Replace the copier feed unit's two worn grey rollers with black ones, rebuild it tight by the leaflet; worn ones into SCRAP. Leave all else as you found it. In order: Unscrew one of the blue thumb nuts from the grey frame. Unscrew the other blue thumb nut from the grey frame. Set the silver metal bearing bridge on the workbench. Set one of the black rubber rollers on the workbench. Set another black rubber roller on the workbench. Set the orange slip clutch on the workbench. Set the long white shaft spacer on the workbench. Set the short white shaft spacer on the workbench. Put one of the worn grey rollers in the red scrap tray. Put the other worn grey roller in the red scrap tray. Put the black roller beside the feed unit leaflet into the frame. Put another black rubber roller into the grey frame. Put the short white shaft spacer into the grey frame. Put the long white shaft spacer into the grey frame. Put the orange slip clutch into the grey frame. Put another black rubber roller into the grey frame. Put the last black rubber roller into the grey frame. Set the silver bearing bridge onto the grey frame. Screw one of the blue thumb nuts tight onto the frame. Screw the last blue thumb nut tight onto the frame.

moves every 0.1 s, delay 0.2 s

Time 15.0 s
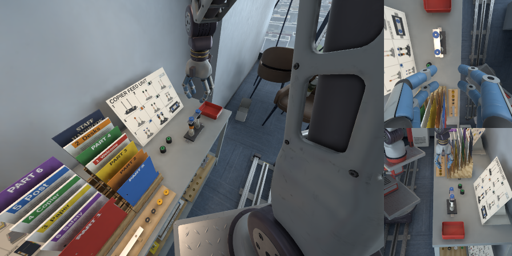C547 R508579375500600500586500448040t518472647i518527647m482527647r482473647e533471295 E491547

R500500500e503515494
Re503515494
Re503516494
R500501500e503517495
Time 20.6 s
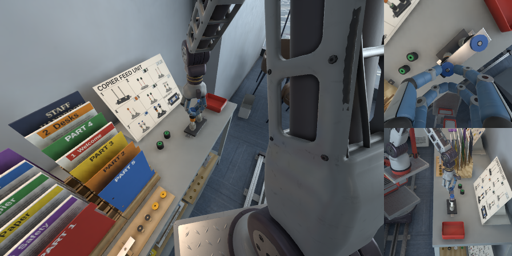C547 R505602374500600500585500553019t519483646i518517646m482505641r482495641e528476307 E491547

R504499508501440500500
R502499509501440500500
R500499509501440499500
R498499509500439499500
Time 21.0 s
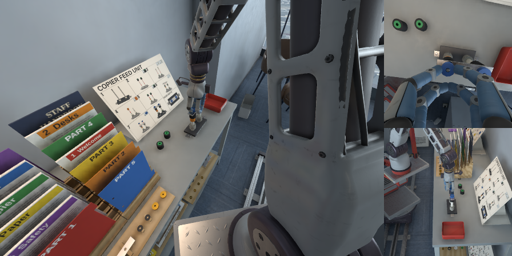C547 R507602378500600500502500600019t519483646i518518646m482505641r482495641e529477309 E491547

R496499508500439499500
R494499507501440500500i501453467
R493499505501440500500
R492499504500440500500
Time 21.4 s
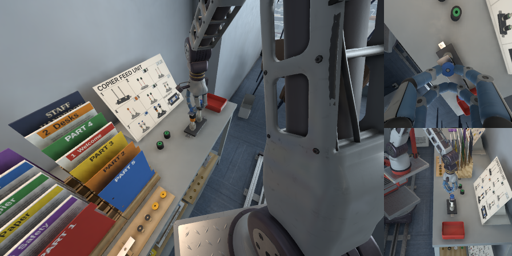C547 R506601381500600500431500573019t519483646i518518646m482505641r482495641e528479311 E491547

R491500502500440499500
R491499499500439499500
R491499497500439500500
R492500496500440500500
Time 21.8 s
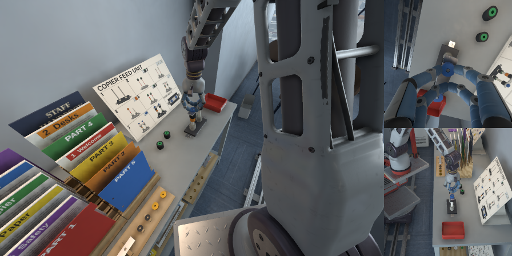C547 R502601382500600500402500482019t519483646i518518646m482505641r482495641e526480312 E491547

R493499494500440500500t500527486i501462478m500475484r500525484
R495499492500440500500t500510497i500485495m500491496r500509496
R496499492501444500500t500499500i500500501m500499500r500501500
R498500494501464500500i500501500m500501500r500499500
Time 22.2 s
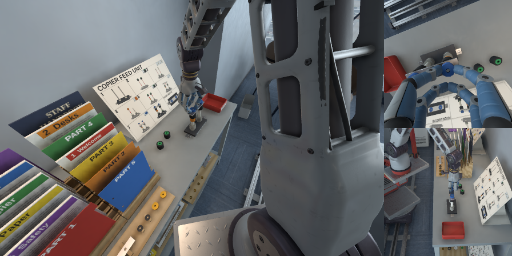C547 R499601381500600500443500418019t519483646i518518646m482505641r482495641e525479311 E491547

Rt500500499
Rt500501499i500501499m500500499r500500499
R500500500500500500500t500499499i500502499m500502499r500498499
Rt500494500i500506500m500510502r500490502
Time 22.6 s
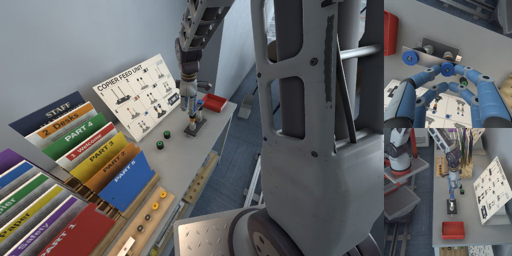C547 R498601379500600500482500402025t519480646i518520646m482507642r482493642e525479310 E491547

Rt500493500i500506500m500514503r500486503
Ri500504500m500514504r500486504
R501500501500504500500t500499500i500501500
R502499504500522500500t500502500m500506502r500494502
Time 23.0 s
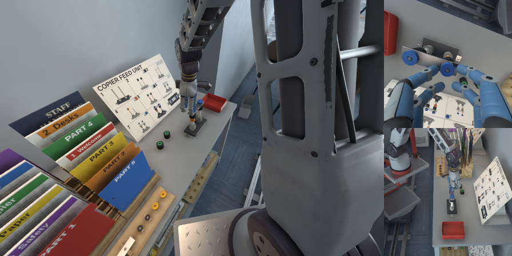C547 R498601379500600500482500402037t519473646i518526646m482520645r482480645e525479310 E491547

R503499506499543500500
R504499507499553500500
R505500506500555500500
R506500505500554501500
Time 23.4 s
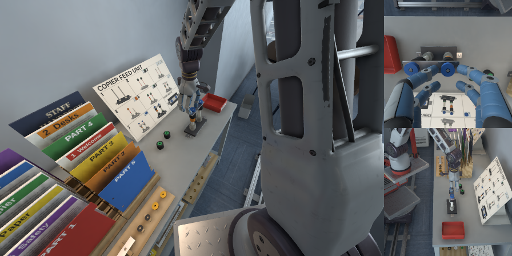C547 R499601381500600500435500424035t519475646i518525646m482524646r482476646e525480311 E491547

R507500504500554501500
R508500502500555500500
R509500500500555500500
R509500498500555501500
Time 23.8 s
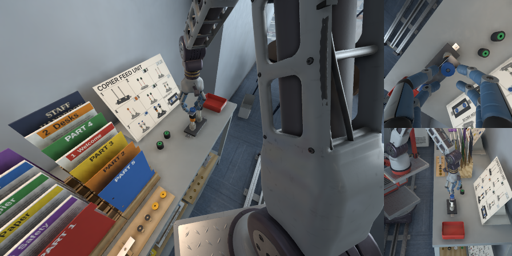C547 R502601383500600500400500494034t519475646i518525646m482524646r482475646e526480312 E491547

R508500497500554501500
R506500495499554501500
R505500494499555500500
R505500493499555500500
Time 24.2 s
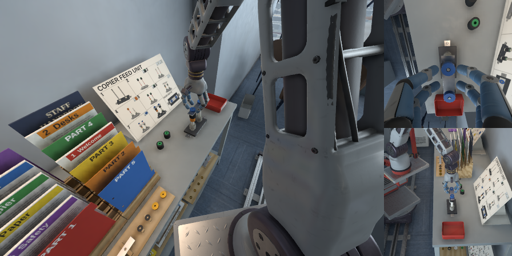C547 R506601381500600500426500568034t519475646i518525646m482524646r482475646e528479311 E491547

R503500492500555500500
R502500492500555501500
R500500492500554501500
R498500492500554500500
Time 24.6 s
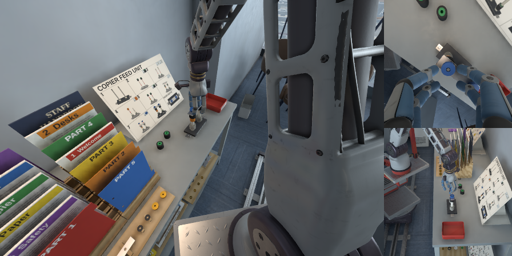C547 R507601378500600500509500600034t519475646i518525646m482524646r482475646e529477308 E491547

R496500492500555500500
R495500494500555501500
R494501495499555501500
R493501496499555501500
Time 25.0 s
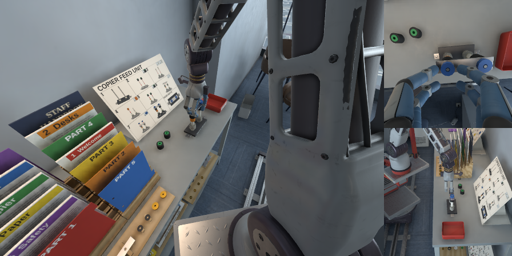C547 R506601375500600500571500570034t519475646i518525646m482524646r482475646e528476307 E491547

R492501497500553500500i500499500m500499500r500501500
R493501498500546500500t500504500i500496500m500496500r500504500
R494501499500538500500t500508500i500492500
R496500500500525500500t500504500i500496500m500496500r500504500
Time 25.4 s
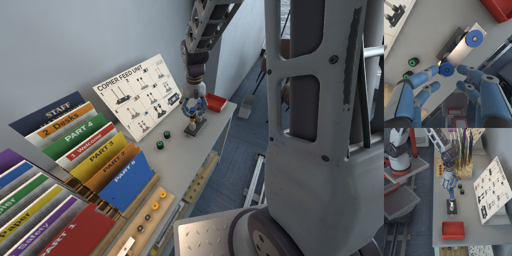C547 R503602374500600500600500502033t519476646i518524646m482524646r482476646e527476306 E491547

R498500500500513500500t500499500i500496500m500496500r500504500
Ri500501500m500496500r500504500
Rt500501500i500499500m500499500r500501500
Rt500515495i500481492m500482492r500518492
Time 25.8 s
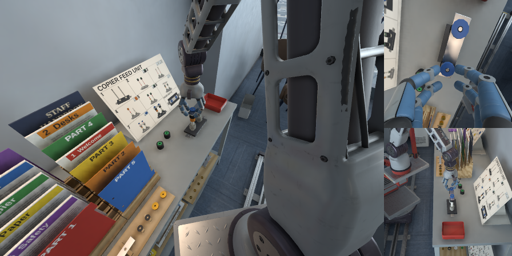C547 R502602374500600500597500477027t519478646i518520646m482518646r482482646e526476306 E491547

Rt500528487i500463480m500465480r500535480
R501500500500496500500t500535480i500454469m500457470r500543470
R504499500500476500500t500533482i500457472m500471480r500529480
R507499501500453500500t500532483i500458474m500472482r500528482
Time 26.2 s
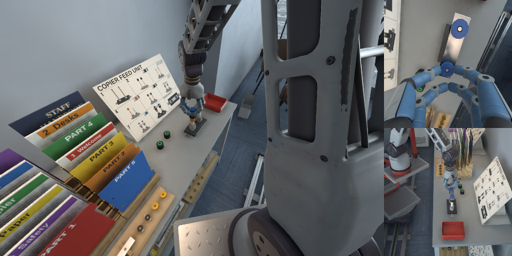C547 R502602374500600500599500484019t519482645i518517645m482505640r482495640e526477306 E491547

R509499502500442500500t500530485i500460476m500474484r500526484
R508499504501440500500t500529485i500461477m500475485r500525485
R507499506501440499500t500528486i500462478m500476485r500524485
R506499507501440499500t500526488i500463480m500478487r500522487
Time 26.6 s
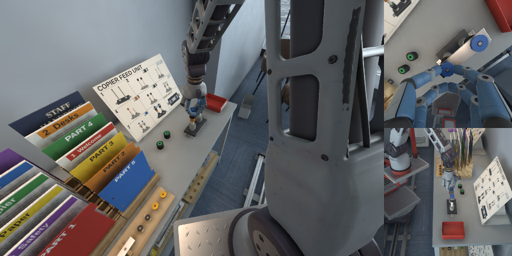C547 R505602374500600500585500553019t519482645i518517645m482505641r482495641e528476307 E491547

R504499508500440500500t499525488i500465481m500479488r500521488
R503499509500440500500t499524489i500466482m500480489r500520489
R501499509500440499500i500467482m500481489r500519489
R499499509501440499500t500522490i500468484m500482490r500518490
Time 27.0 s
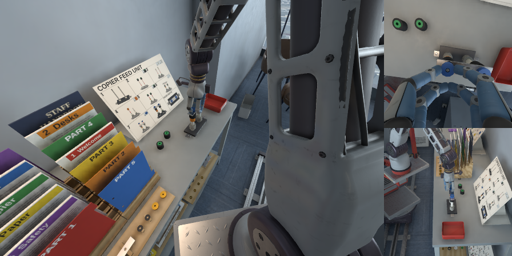C547 R507602378500600500512500599020t518482645i518517646m482505641r482495641e529477309 E491547

R496499508500440500500t500521491i500469485m500483491r500517491
R495499507500440500500i500470485m500484491r500516491
R493500506500439500500m500485492r500515492
R492500504501439499500t500520492i500471486
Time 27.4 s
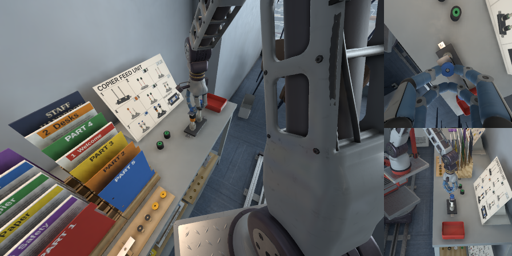C547 R505601382500600500423500564020t518482646i518518646m482505642r482495642e528479311 E491547

R492499502501440499500t500519492i500472487m500486493r500514493
R491499500500440500500m500487493r500513493
R491500498500440500500t501518493i500473488m500488494r500512494
R492500496500440499500t501517493i500474488m500489494r500511494
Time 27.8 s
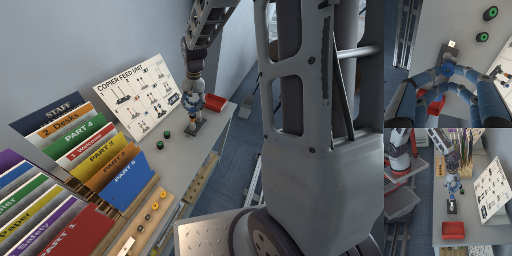C547 R502601383500600500402500481020t518482646i518518646m482505642r482495642e526480312 E491547

R493500494500440499500i500475489
R494500493500440499500t500513495i500481492m500492496r500508496
R496499492500440500500t500504499i500493498m500497499r500503499
R498500491500444500500t499500500i500500501m500500501r500500501
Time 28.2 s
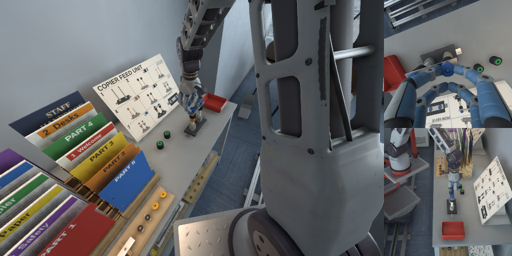C547 R498601380500600500452500412021t519481646i518518646m482506642r482494642e525480311 E491547

R499500494500464500500t500499500i500501500m500501500r500499500
R500500498500486500500
Rt500500499i500501499m500501499r500499499
Rt500498500i500502500m500502500r500498500
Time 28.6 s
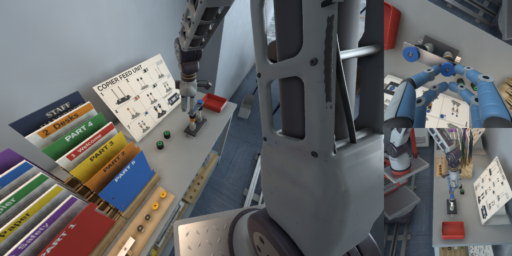C547 R498601378500600500494500400025t519479647i518520647m482507642r482493642e524479309 E491547

Rt500494500i500506500m500510502r500490502
Rt500494500m500514503r500487503
Rt500496500i500504500m500513503r500487503
R500500500500504500500t499500500i500501500m500509502r500491502
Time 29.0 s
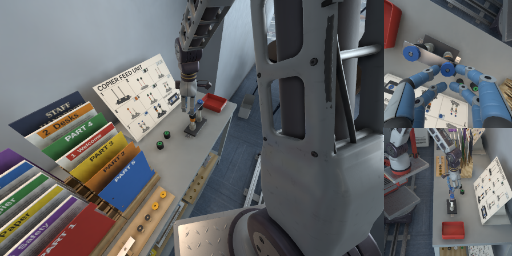C547 R498601378500600500494500400034t518475646i518524647m482515644r482485644e525479310 E491547

R501499503500522500500t500502500m500505501r500494501
R502499506500542500500m500503501r500496501
R504499508500553500500m500502501
R505500507500555500500
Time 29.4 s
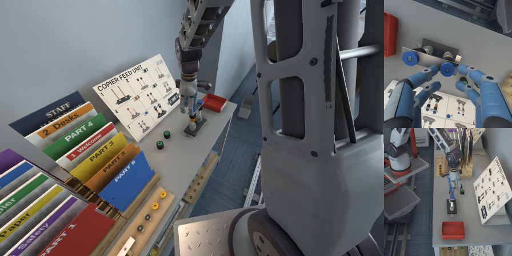C547 R498601380500600500463500407035t518475646i518526647m482523646r482476646e525479310 E491547

R506500506500555501500
R507500504500554501500
R508500503499554500500
R508500501499555500500
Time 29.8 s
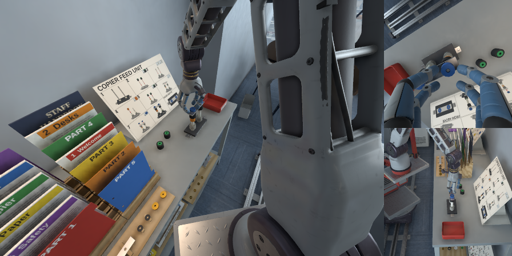C547 R501601382500600500407500463034t518475646i518526647m482525647r482475646e526480311 E491547

R508500500500555501500
R508499498500555501500
R507500496500555500500
R506500494500554500500
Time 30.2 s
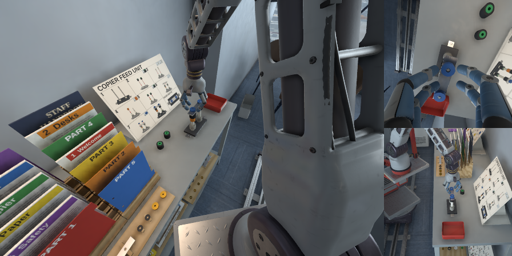C547 R504601382500600500409500542034t518475646i518526647m482525647r482475646e527479311 E491547

R505500493500554500500
R504500493499555501500
R503500492499555501500
R501500492500554500500
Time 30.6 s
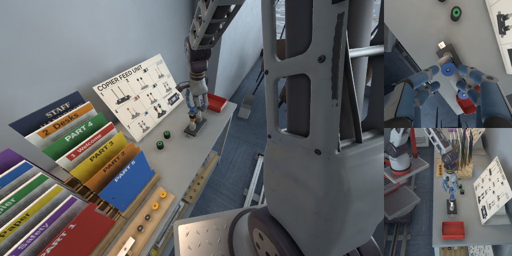C547 R507601379500600500467500594034t518475646i518526647m482525647r482475646e528478309 E491547

R499500492500554500500
R497501492500555501500
R496501493500555501500
R495500494500555500500
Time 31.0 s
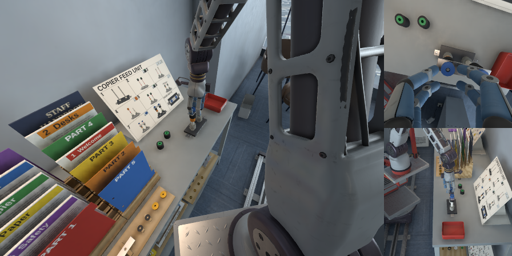C547 R506601376500600500554500584034t518475646i518526647m482525647r482475646e529477307 E491547

R494501495499555500500
R493501496499553501500t500501500i500498500m500498500r500501500
R493501498500547501500t500504500i500495500m500495500r500504500
R494500499500538500500t500504500
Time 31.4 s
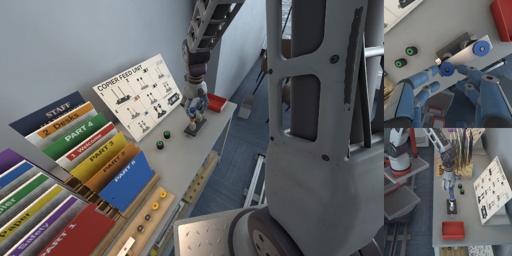C547 R504601374500600500598500521033t518476646i518525646m482524647r482475646e527476306 E491547

R496500499500524500500t500504500i500495500m500495500r500504500
R498500500500512500500t500505500i500495500m500495500r500504500
R499500500500505500500t500499500i500495500r500504500
Rt500499500i500499500r500504500
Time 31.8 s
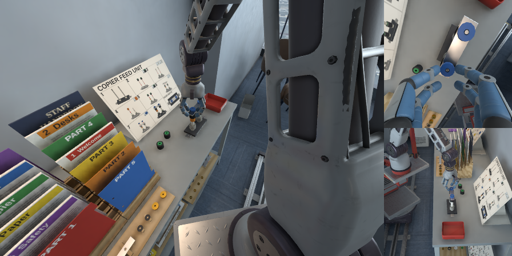C547 R502601374500600500600500490025t518479647i518520647m482519647r482480646e527476306 E491547

Rt500513495i500482493m500483493r500517494
Rt500526488i500466482m500468482r500532483
R501500500500496500500t500531484i500458474m500462475r500537476
R504499501500475500500t500527487i500462478m500476485r500524485
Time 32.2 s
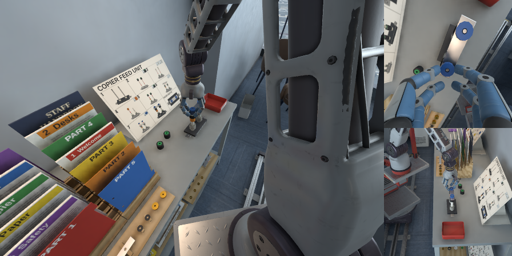C547 R502601374500600500599500489021t518481646i518518646m482505642r482494642e527476306 E491547

R507499501500453500500t500526488i500464481m500478488r500521488
R509499503500442500500t500524490i500467483m500481490r500519490
R508499505501440499500t500522490i500468484m500482490r500517491
R507499506501440499500t500521491i500470485m500484491r500516492
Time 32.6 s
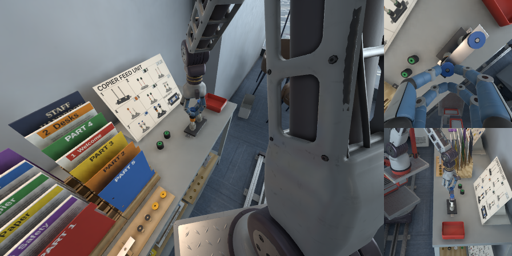C547 R505601374500600499590500544020t518482646i518517646m482504642r482494642e528476307 E491547

R505499507500440500500t500519492i500473487m500487493r500514493
R503500508500440500500t500518493i500474488m500488494r500512494
R502500509501440500500t500517494i500476490m500490495r500511495
R500499509501440499500t500516494r500510495
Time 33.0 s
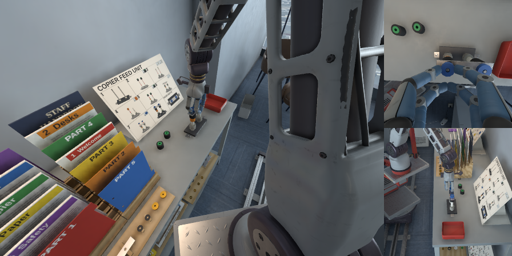C547 R507601378500600500512500599020t519482646i518518646m482504642r482493642e529477308 E491547

R498500509500440499500i500478491m500491496r500509496
R495500508500440499500t500514495i500479492m500493497r500507497
R494500506500440500500t500512496i500481493m500495498r500505498
R493500505500439500500t500511496i500482493m500496498r500504498
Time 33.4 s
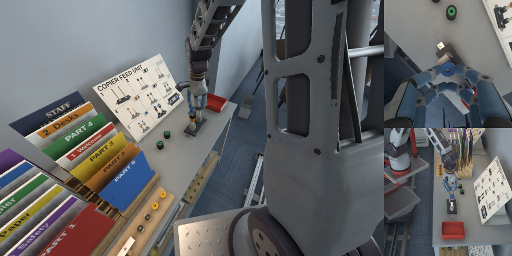C547 R506601381500600500431500572021t519482646i518518647m482505642r482493643e528479311 E491547

R492500503500439500500t500510497i500484494m500497499r500503499
R491500501501440499500t500509497i500485495m500499500r500501500
R491500499501440499500t500508497i500486495m500499500
R491500497500440500500t500507497i500487495m500501500r500499500
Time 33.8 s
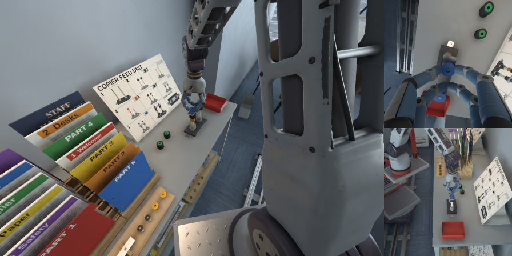C547 R502601383500600500400500491021t519482647i518519647m482505643r482492643e526480312 E491547

R492500495500440500500t500506498i500489496m500502500r500499500
R493500493500440499500r500498501
R495500492501439499500t500505498i500492497r500499500
R497500491500439500500t500502499i500497499m500499500r500501500
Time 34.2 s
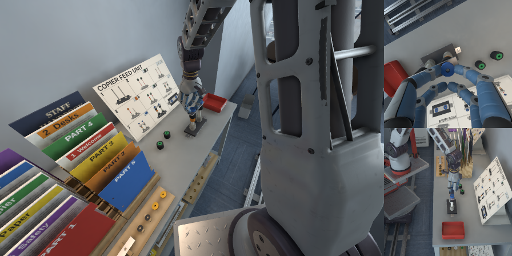C547 R499601381500600500435500424022t519481647i518519647m482507643r482491644e525480311 E491547

R499500491500444500500t500500499i500501500m500499500r500501500
R500500494500465500500t500499500m500500501r500499500
R500500498500487500500i500501500m500501500
Ri500501500m500502500r500498500
